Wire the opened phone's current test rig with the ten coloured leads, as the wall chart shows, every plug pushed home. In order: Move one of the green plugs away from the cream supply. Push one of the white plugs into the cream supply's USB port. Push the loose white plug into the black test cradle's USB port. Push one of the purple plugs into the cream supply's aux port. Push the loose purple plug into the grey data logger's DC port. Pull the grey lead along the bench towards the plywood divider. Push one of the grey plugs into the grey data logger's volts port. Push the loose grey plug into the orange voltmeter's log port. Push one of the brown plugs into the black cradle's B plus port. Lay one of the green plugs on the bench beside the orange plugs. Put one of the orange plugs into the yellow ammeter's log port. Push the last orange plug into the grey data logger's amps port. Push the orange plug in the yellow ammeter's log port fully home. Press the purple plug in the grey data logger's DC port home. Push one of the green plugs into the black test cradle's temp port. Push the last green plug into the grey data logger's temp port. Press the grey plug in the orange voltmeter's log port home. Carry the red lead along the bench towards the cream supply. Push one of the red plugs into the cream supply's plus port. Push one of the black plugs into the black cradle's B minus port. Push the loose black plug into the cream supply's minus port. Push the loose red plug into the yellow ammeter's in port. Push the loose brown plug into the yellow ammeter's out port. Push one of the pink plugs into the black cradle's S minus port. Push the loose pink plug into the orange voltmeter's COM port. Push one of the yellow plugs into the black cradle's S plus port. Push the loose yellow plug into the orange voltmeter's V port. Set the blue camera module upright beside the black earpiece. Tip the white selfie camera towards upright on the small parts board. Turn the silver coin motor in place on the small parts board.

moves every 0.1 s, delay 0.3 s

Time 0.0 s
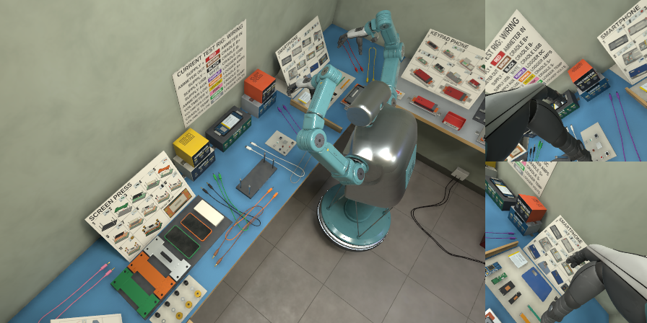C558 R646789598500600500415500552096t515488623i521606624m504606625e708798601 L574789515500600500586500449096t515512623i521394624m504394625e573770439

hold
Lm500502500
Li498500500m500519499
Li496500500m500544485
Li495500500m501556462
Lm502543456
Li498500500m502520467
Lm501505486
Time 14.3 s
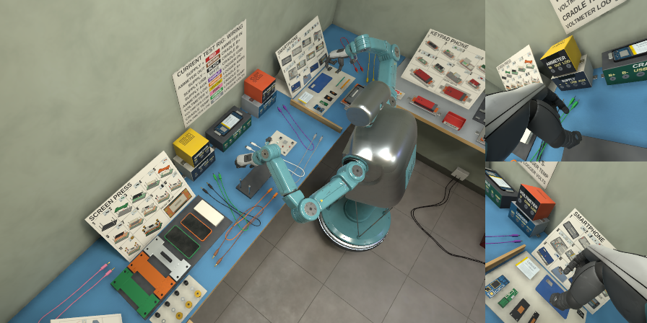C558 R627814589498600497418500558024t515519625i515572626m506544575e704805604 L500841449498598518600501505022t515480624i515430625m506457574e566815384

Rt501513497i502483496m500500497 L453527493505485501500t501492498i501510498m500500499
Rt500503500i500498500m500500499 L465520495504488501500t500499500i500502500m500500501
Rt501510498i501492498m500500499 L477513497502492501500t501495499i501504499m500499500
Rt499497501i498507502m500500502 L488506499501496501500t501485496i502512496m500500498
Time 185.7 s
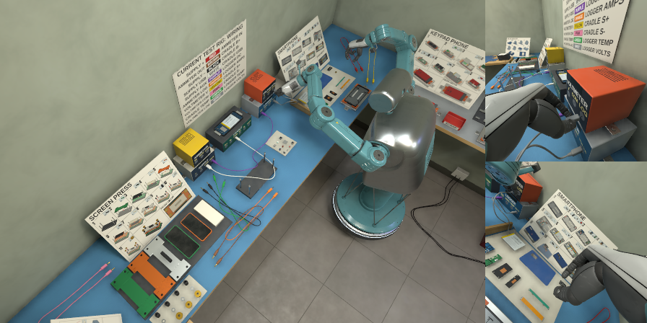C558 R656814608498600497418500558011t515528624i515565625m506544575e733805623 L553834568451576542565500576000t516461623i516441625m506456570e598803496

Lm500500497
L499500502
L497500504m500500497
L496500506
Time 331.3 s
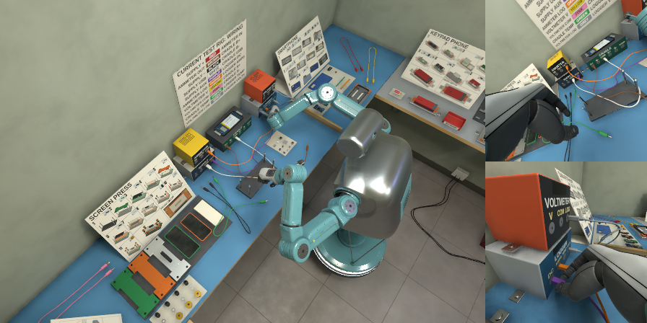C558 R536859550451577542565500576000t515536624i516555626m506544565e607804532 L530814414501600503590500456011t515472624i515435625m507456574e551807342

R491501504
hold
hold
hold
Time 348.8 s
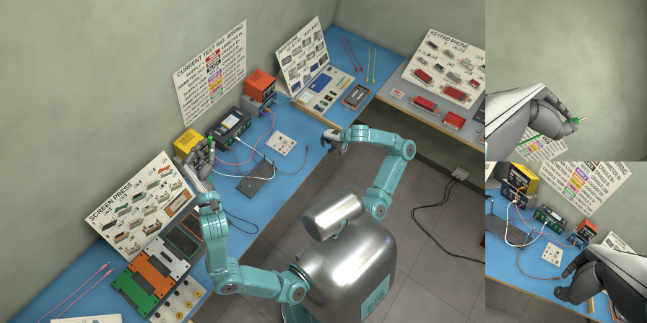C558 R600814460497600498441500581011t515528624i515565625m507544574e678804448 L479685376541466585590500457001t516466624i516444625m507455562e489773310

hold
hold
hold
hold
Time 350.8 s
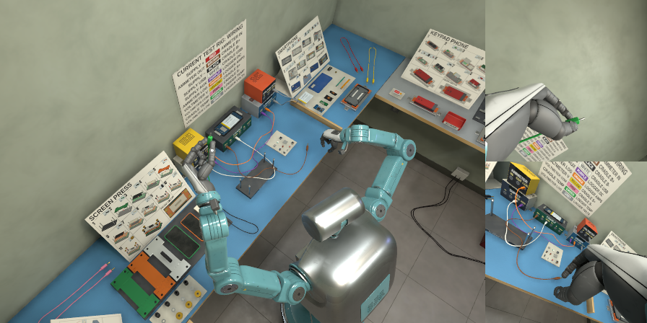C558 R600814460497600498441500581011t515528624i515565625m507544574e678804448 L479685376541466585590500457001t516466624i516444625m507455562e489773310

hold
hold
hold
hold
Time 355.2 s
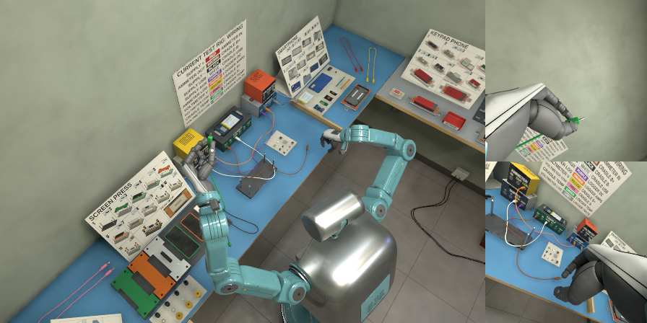C558 R600814460497600498441500581011t515528624i515565625m507544574e678804448 L479685376541466585590500457001t516466624i516444625m507455562e489773310

hold
hold
hold
hold
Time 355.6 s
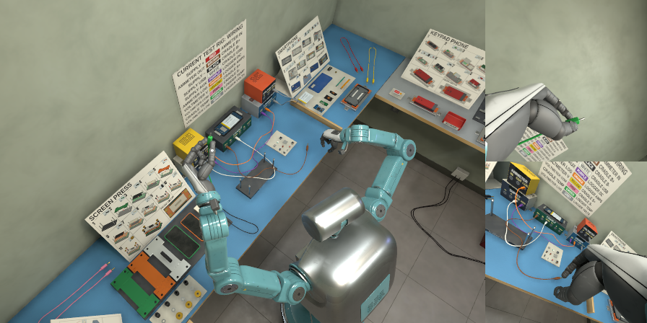C558 R600814460497600498441500581011t515528624i515565625m507544574e678804448 L479685376541466585590500457001t516466624i516444625m507455562e489773310

hold
hold
hold
hold
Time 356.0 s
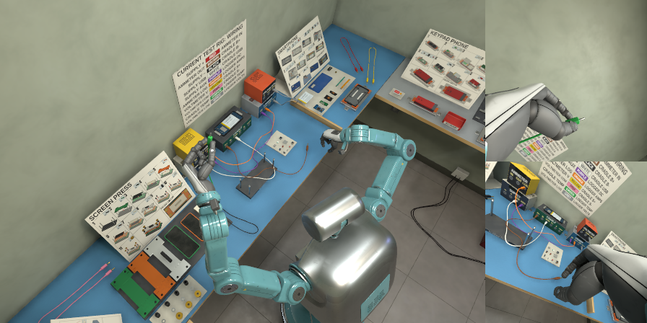C558 R600814460497600498441500581011t515528624i515565625m507544574e678804448 L479685376541466585590500457001t516466624i516444625m507455562e489773310

hold
hold
hold
hold
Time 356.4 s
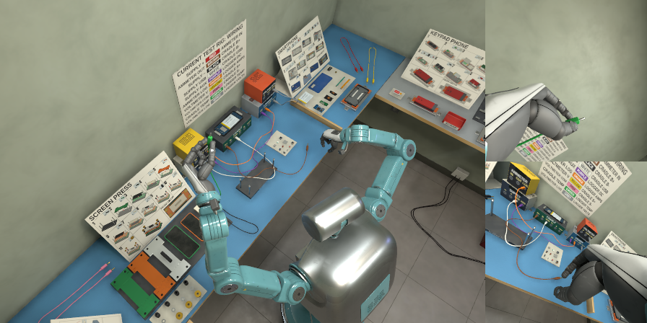C558 R600814460497600498441500581011t515528624i515565625m507544574e678804448 L479685376541466585590500457001t516466624i516444625m507455562e489773310

hold
hold
hold
hold
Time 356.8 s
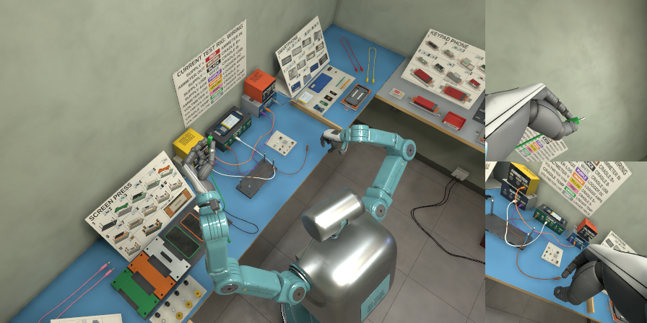C558 R600814460497600498441500581011t515528624i515565625m507544574e678804448 L479685376541466585590500457001t516466624i516444625m507455562e489773310

hold
hold
hold
hold
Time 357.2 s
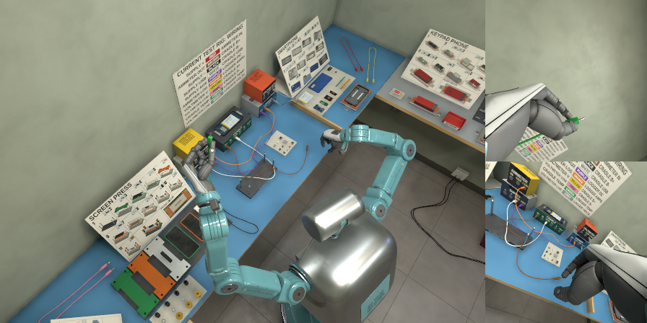C558 R600814460497600498441500581011t515528624i515565625m507544574e678804448 L479685376541466585590500457001t516466624i516444625m507455562e489773310

hold
hold
hold
hold
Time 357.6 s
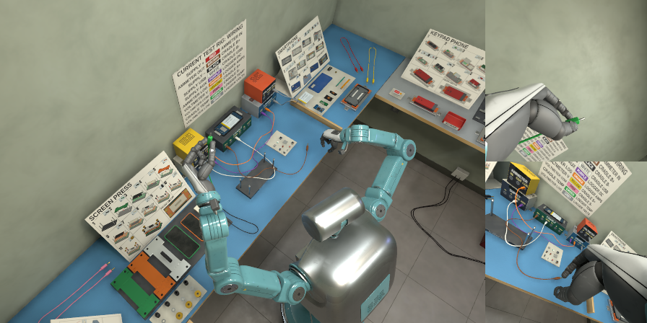C558 R600814460497600498441500581011t515528624i515565625m507544574e678804448 L479685376541466585590500457001t516466624i516444625m507455562e489773310

hold
hold
hold
hold
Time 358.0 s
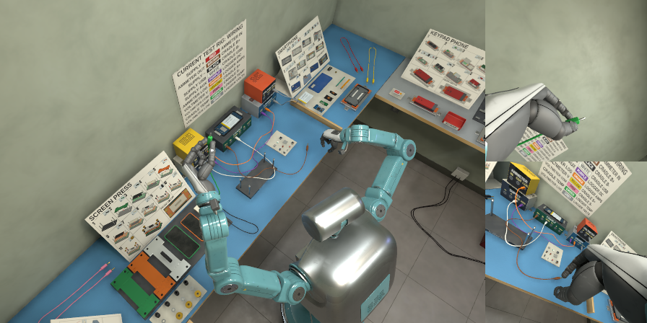C558 R600814460497600498441500581011t515528624i515565625m507544574e678804448 L479685376541466585590500457001t516466624i516444625m507455562e489773310

hold
hold
hold
hold
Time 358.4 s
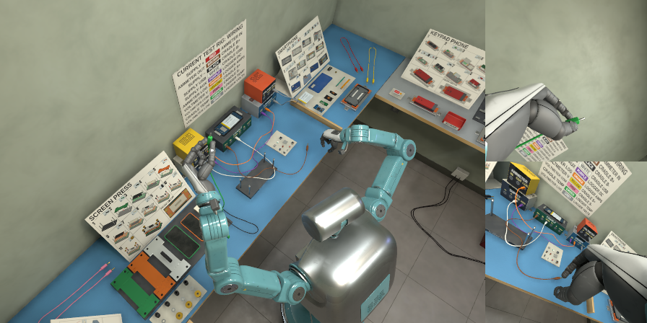C558 R600814460497600498441500581011t515528624i515565625m507544574e678804448 L479685376541466585590500457001t516466624i516444625m507455562e489773310

hold
hold
hold
hold
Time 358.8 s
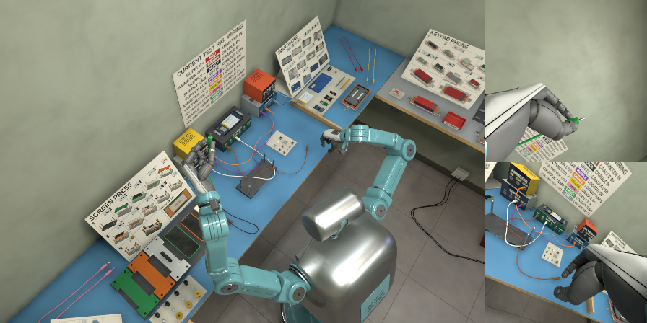C558 R600814460497600498441500581011t515528624i515565625m507544574e678804448 L479685376541466585590500457001t516466624i516444625m507455562e489773310

hold
hold
hold
hold
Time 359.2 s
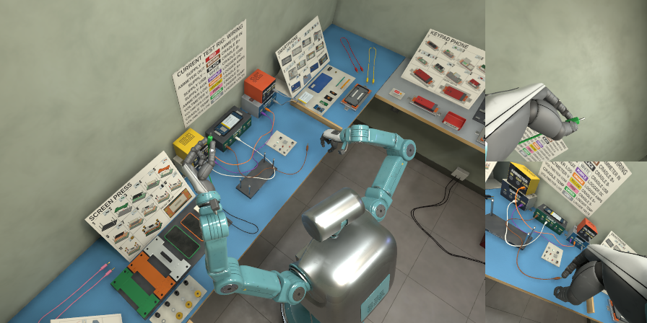C558 R600814460497600498441500581011t515528624i515565625m507544574e678804448 L479685376541466585590500457001t516466624i516444625m507455562e489773310

hold
hold
hold
hold
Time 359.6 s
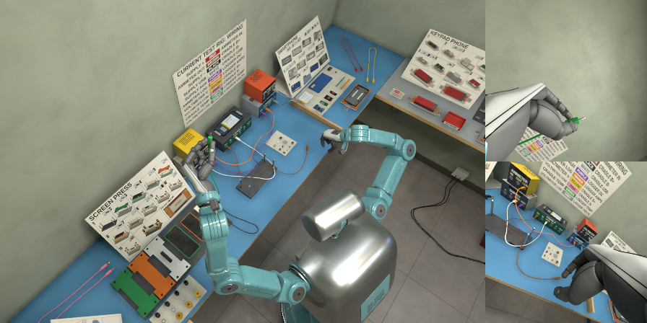C558 R600814460497600498441500581011t515528624i515565625m507544574e678804448 L479685376541466585590500457001t516466624i516444625m507455562e489773310

hold
hold
hold
hold
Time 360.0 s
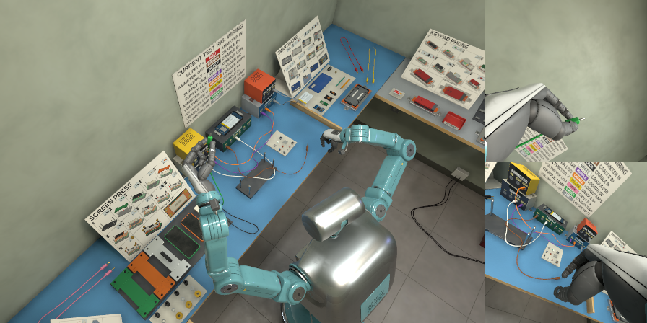C558 R600814460497600498441500581011t515528624i515565625m507544574e678804448 L479685376541466585590500457001t516466624i516444625m507455562e489773310

hold
hold
hold
hold
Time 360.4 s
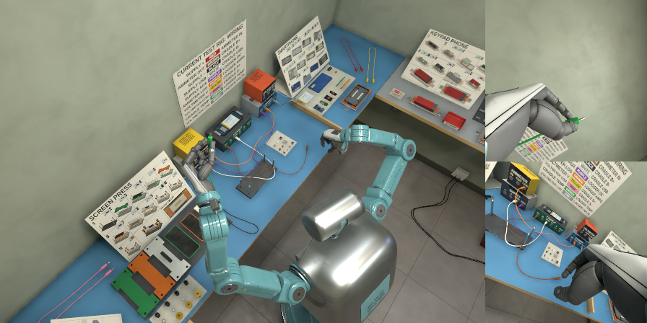C558 R600814460497600498441500581011t515528624i515565625m507544574e678804448 L479685376541466585590500457001t516466624i516444625m507455562e489773310

hold
hold
hold
hold
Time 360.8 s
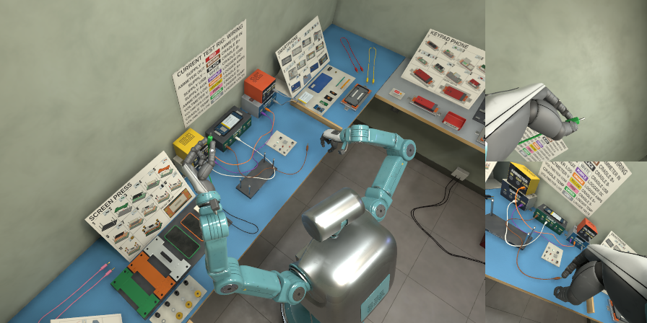C558 R600814460497600498441500581011t515528624i515565625m507544574e678804448 L479685376541466585590500457001t516466624i516444625m507455562e489773310

hold
hold
hold
hold
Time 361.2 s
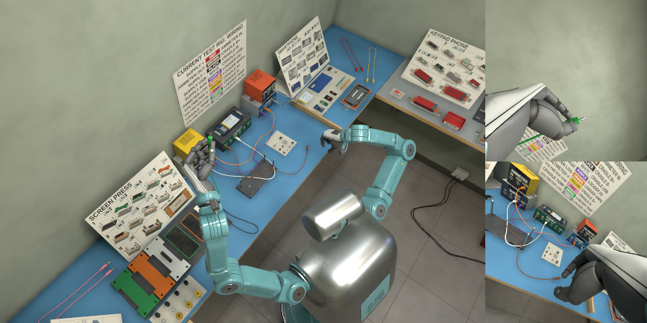C558 R600814460497600498441500581011t515528624i515565625m507544574e678804448 L479685376541466585590500457001t516466624i516444625m507455562e489773310

hold
hold
hold
hold
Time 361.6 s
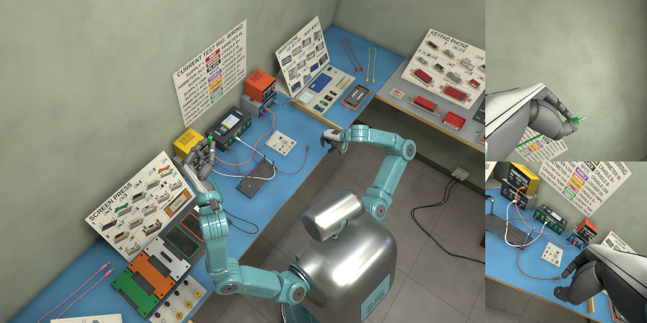C558 R600814460497600498441500581011t515528624i515565625m507544574e678804448 L479685376541466585590500457001t516466624i516444625m507455562e489773310

hold
hold
hold
hold
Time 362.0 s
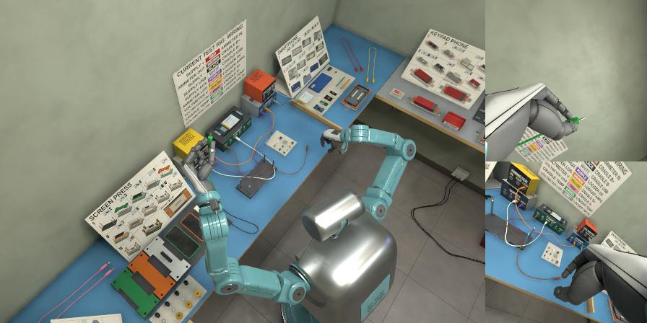C558 R600814460497600498441500581011t515528624i515565625m507544574e678804448 L479685376541466585590500457001t516466624i516444625m507455562e489773310

Lt500492498i501507498
hold
hold
hold
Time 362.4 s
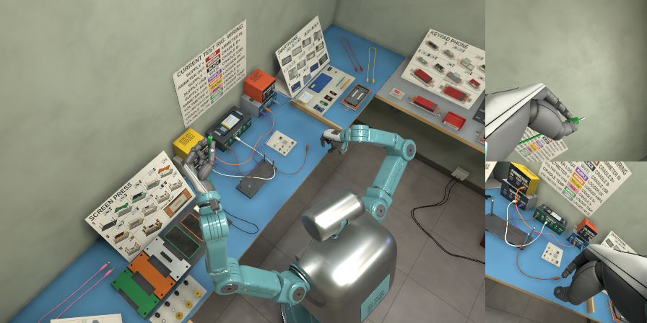C558 R600814460497600498441500581011t515528624i515565625m507544574e678804448 L479685376541466585590500457001t516466624i516444625m507455562e489773310

hold
hold
hold
hold
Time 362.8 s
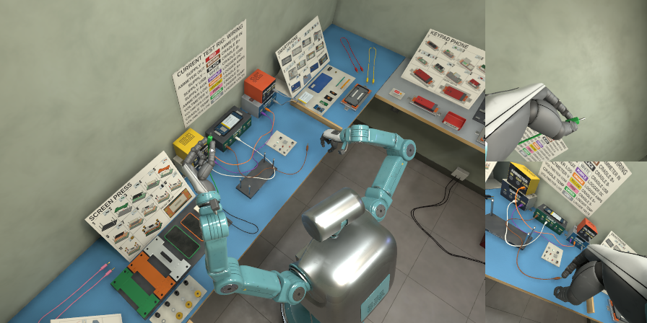C558 R600814460497600498441500581011t515528624i515565625m507544574e678804448 L479685376541466585590500457001t516465624i516444626m507455562e489773310

hold
hold
hold
hold
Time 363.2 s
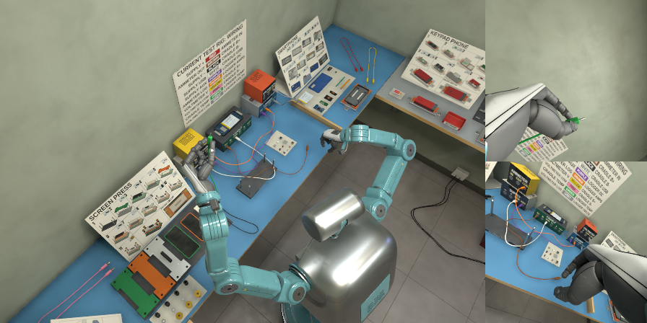C558 R600814460497600498441500581011t515528624i515565625m507544574e678804448 L479685376541466585590500457001t516465624i516444626m507455562e489773310

hold
hold
hold
hold
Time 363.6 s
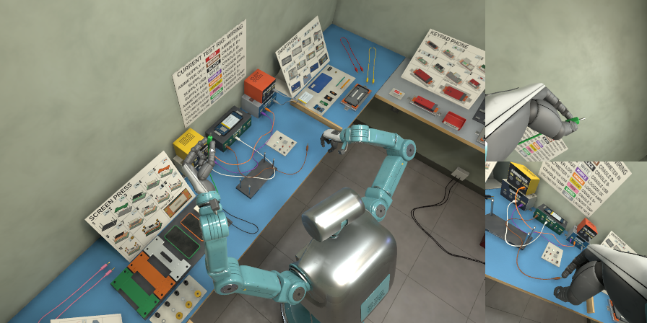C558 R600814460497600498441500581011t515528624i515565625m507544574e678804448 L479685376541466585590500457001t516465624i516444626m507455562e489773310

hold
hold
hold
hold
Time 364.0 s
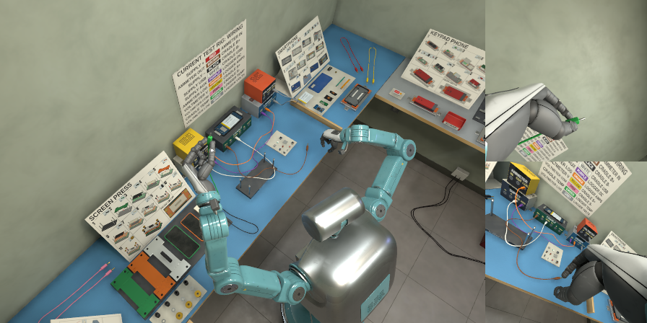C558 R600814460497600498441500581011t515528624i515565625m507544574e678804448 L479685376541466585590500457001t516465624i516444626m507455562e489773310

hold
hold
hold
hold
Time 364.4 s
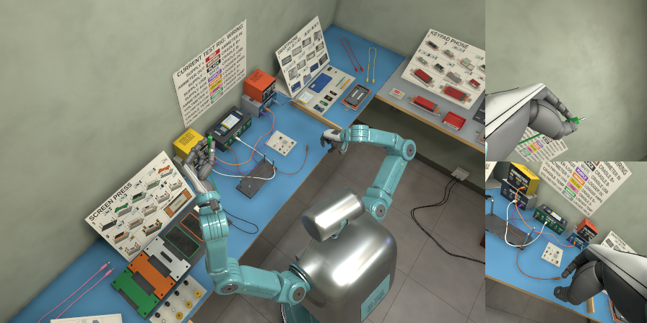C558 R600814460497600498441500581011t515528624i515565625m507544574e678804448 L479685376541466585590500457001t516465624i516444626m507455562e489773310

hold
hold
hold
hold
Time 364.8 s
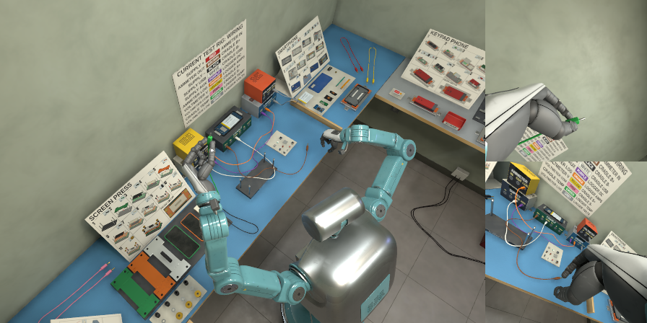C558 R600814460497600498441500581011t515528624i515565625m507544574e678804448 L479685376541466585590500457001t516465624i516444626m507455562e489773310

hold
hold
hold
hold
